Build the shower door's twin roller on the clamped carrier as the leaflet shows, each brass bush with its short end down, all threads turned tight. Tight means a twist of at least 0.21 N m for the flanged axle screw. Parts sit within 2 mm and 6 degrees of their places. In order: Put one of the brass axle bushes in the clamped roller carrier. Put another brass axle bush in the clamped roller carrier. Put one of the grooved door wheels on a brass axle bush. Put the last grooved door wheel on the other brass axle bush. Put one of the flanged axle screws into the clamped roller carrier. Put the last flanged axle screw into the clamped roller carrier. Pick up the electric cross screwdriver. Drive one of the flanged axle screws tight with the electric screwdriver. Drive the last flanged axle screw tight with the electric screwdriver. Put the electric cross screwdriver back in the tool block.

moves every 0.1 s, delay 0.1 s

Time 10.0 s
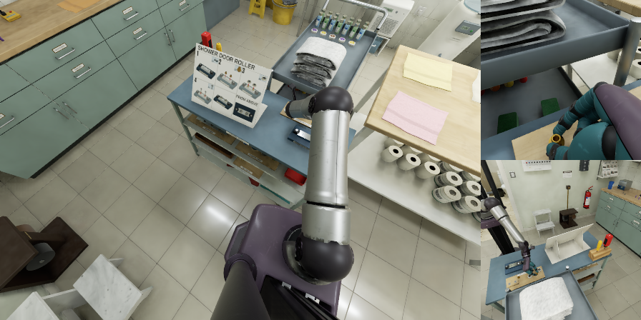C564 R579690422486579560597500523001t515536624i516559625m507544569r490541561l478540555e555584326

R512490446500504501500
R513490440500505500500
R514491438500505500500
R514492438500506500500
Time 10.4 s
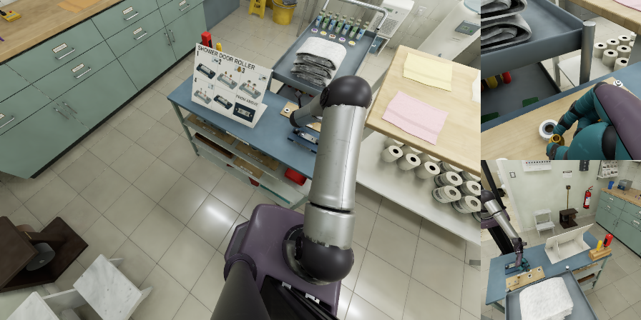C564 R583686403490579561598500517001t515536624i516559625m507544569r490541561l478540555e557572320

R514492437500506501500
R513492437500505501500
R513492438500505500500t500505498m500500499r500501499l501500499
R513493443500505500500t501505498
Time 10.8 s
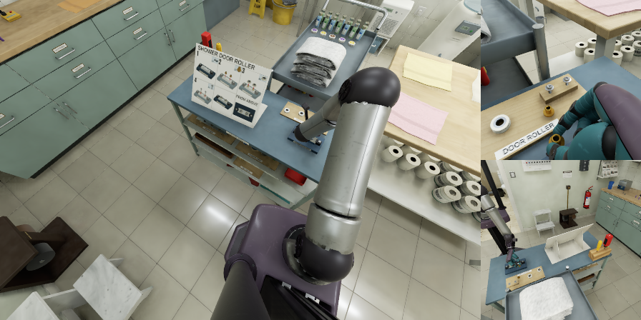C564 R587684382493578562599500511001t515536624i516559625m507544569r490541561l478540555e562563314

R511494449500504500500
R510495457499503500500t501505499
R508496464499502500500
R506496472
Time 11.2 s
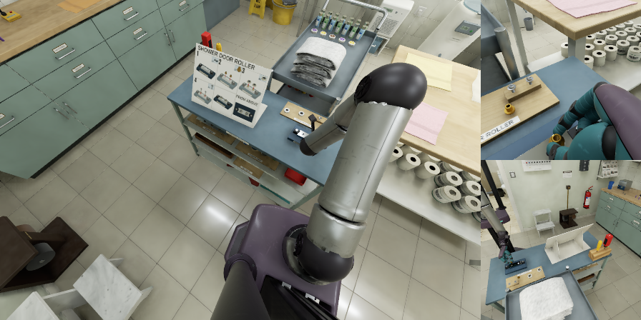C564 R590682367496579561600500507001t515536624i516559625m507544568r490542560l479540555e565558309

R505497479500501500500
R503498487
hold
R500499497
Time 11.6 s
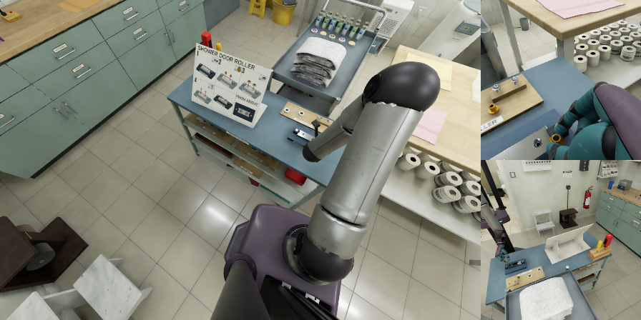C564 R591681361496579561600500506001t515536624i516559625m507544568r490542560l479540555e566557307

hold
hold
R501501504
R501503509
R500506516
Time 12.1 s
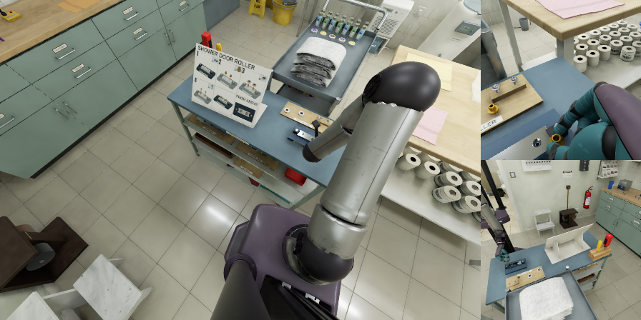C564 R591682363497579561600500506001t515536624i516559625m507544568r490542560l479540555e566558308

R499509520
R499510518
R500510512
R501508506
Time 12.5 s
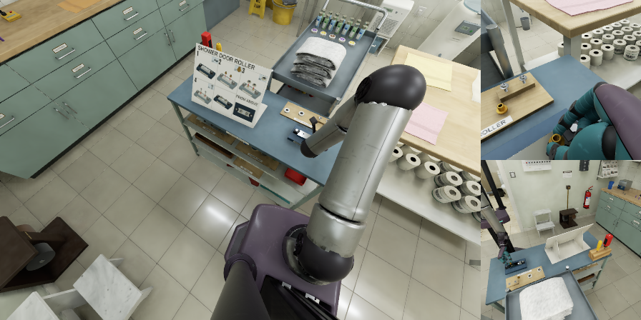C564 R591685369497579561600500506001t515536624i516559625m507544568r490542560l479540555e566562311

R501506502
R502505501
R502505501
R502505500
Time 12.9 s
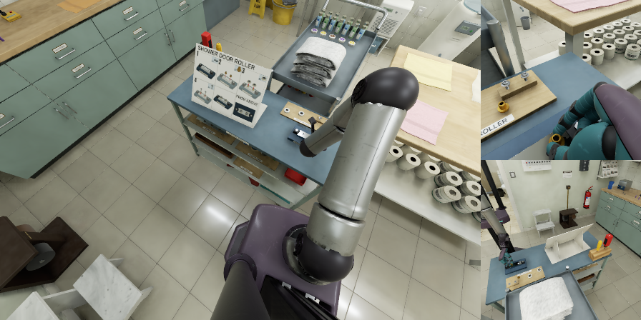C564 R591688370497579561600500506001t515536624i516559625m507544568r490542560l479540554e566564313

R501505499
hold
hold
hold
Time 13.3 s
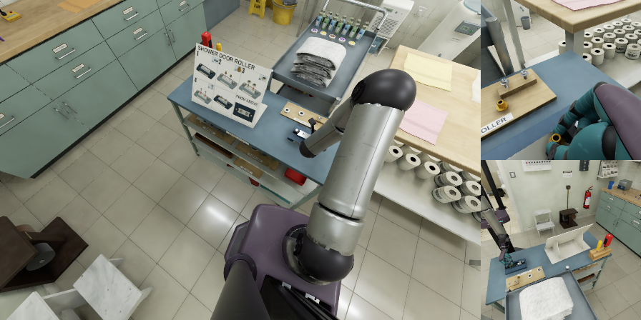C564 R592689370497579561600500506000t517536624i516559625m507544568r490542560l479540555e567565313

Rt500503499i500497499
Rt500501500i500499500
Rt500499500i500501500
Rt500497500i500503500
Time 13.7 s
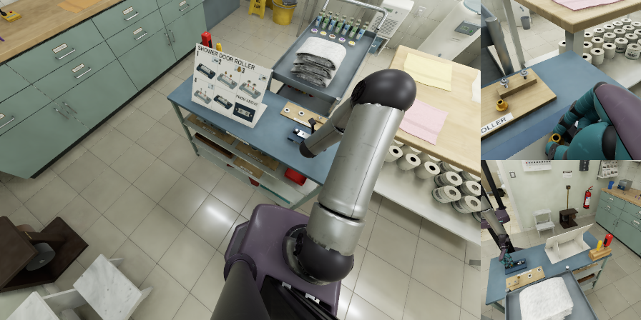C564 R592689370497579561600500506001t517536624i516560625m507544568r490542560l479540555e567565313

Rt500495500i500505500
Rt498492500i499507500m500500502r500500502l500500502
Rt498491500i499508500m500499503l500499503
Rt497492500i498507500m500499504l500498503
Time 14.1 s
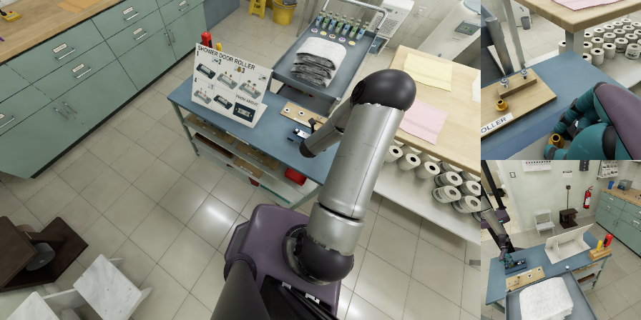C564 R592689370497579561600500506009t517530624i516565625m507543570r490541562l479540556e567565313

Rt497494500i499506501m500499503r500500502l500499503
Rt497497500i499501501m499501504r500499504
R500500499t499504500i500499500m499501502r500499503
R500496499t499507499i500497499m500501498r500500499l500501498
R501491501t500507499m500500497l501500497
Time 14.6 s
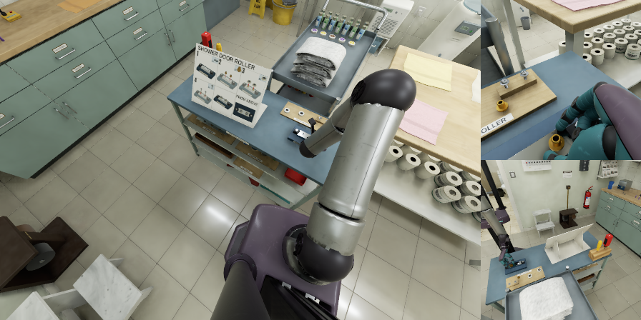C564 R592688370497579561600500506013t516527624i515568625m506543574r490541565l479539559e567565313

R504489509502500500500m500500497r500500497l501500497
R507489519503500501500i500499500m500500497r499500497l500501498
R511494531505500501500t500496501i500500501m500500503r500499503l500500503
R514497539506499501500t500499500m500500503l500500503
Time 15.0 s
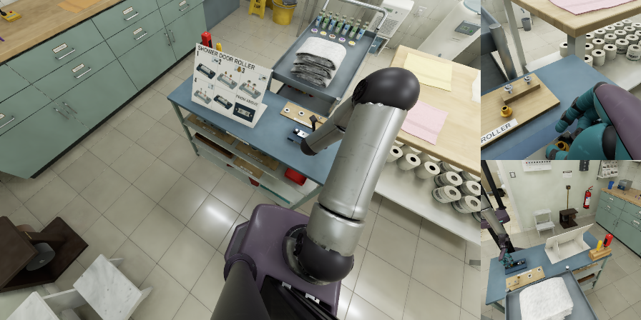C564 R593685374496578563600500506007t515533623i515565624m506544570r490541562l479540556e567564312

R514500540506499500500t500496501m500500504l500499504
R513501536505499500500
R510501528504500500500l500500501
R508501521503500500500
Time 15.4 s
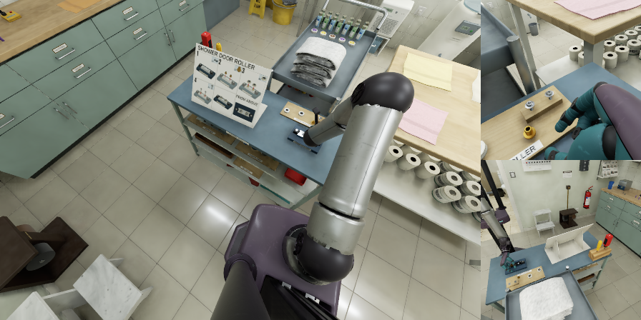C564 R598686387495574568600500507011t515529624i515566625m506543574r491540566l478539560e569569315

R504500513
hold
hold
hold
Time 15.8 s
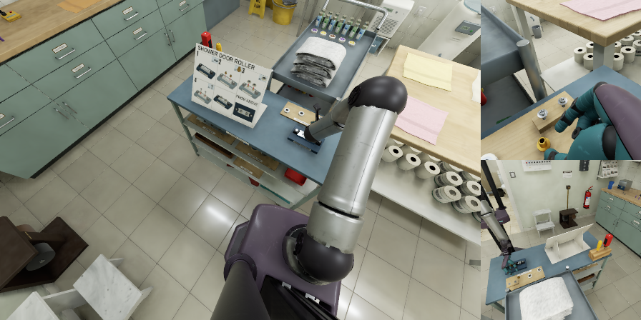C564 R600686392495572569600500507011t515528624i515566625m506543574r491540566l479539560e569571316

hold
R501502503
R502505507
R503510513
R504512516
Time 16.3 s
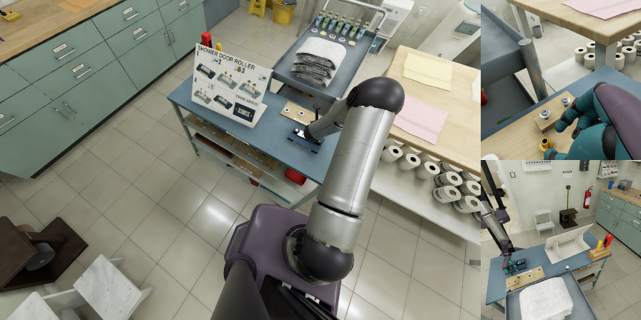C564 R600687394495572569600500507011t515528624i515566625m506543574r491540566l479539560e569573317

R504514514
R503514510
R502513505
R501510502
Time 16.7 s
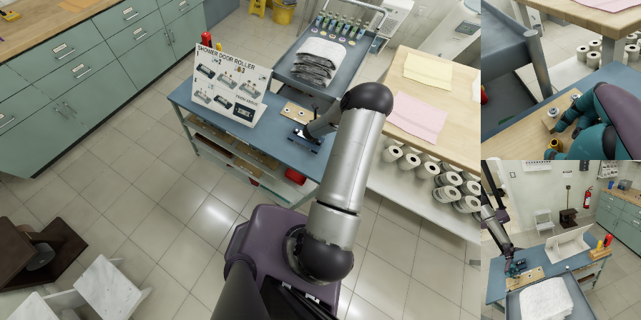C564 R601693399495572569600500507011t515528624i515566625m506543574r491540566l479539560e569579320

R501506500501500500500
hold
hold
R500499499
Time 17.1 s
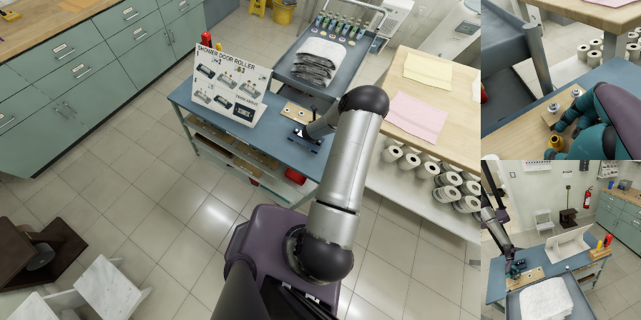C564 R601694399495572569600500507011t515528624i515566625m506543574r491540566l479539560e570581321

hold
Rt500505500i500496500
hold
Ri500496500
Rt499504500i500495500
Rt499504500i500495500
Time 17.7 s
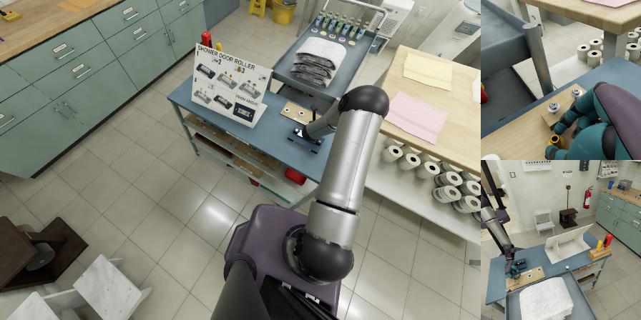C564 R601694399495572569600500507005t516533624i516562625m506543574r491540566l479539560e570581321

Ri501495500
Rt500501499i500498499
Rt501504498i501496498m500500498r499501498l500500498
R500499499m500500497r500500497l501500497
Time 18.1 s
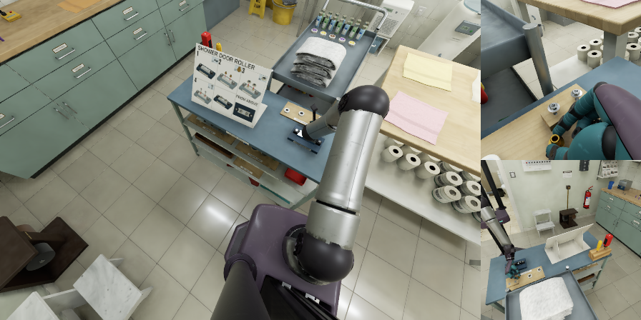C564 R601694399495572570600500507002t515534624i516559626m506543574r491540566l479539560e570581321

R500496499t501506499i501495499m500500497
R500492498t500505499m500500497r500500497l501500498
R498487495m500500497l500501498
R495484490
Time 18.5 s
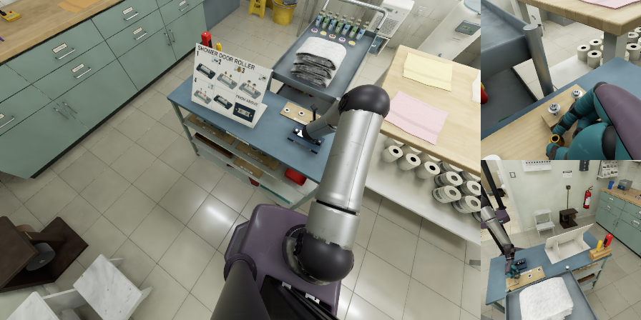C564 R601693399495572569600500507001t515535624i516558626m506544570r490540562l479539557e569579320

R489482481
R484481472
R477482460
R472484453500501500500
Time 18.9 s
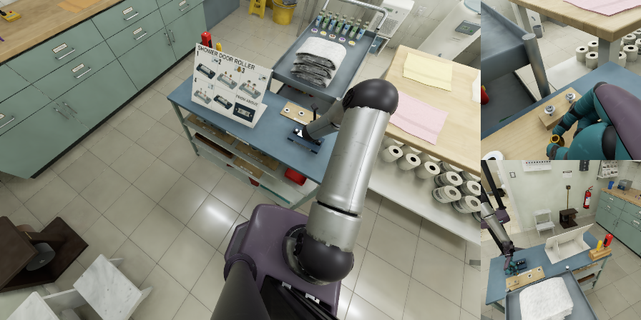C564 R597687392496572569600500507001t515535624i516558626m506544569r490540561l479540555e568571316

R470488451
R472491453
R476493460
R481494467
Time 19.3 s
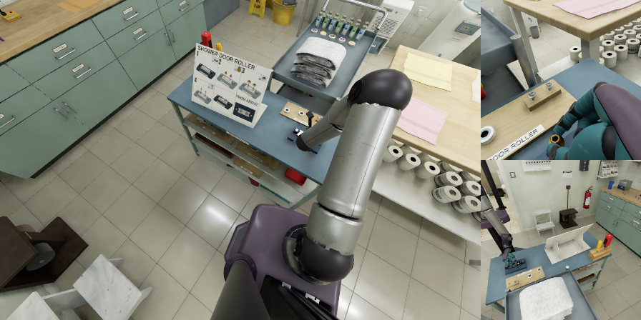C564 R587683377496572569600500506001t515535624i516558626m506544569r490540561l479540555e565563313

R486495475t501505499r500501499l500500499
R489497481m500500499
R493498488
hold
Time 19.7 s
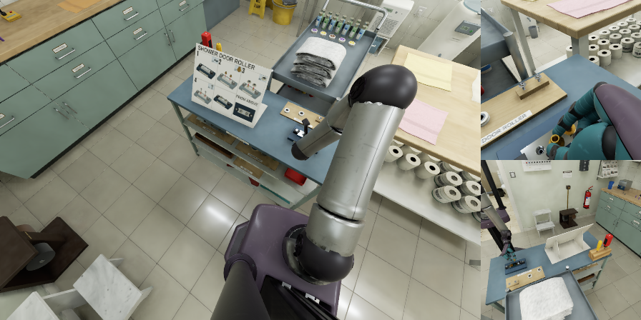C564 R581682369496572570600500506001t515535624i516558626m506544568r490541560l478540555e563561312

hold
hold
R500501504
R500503509
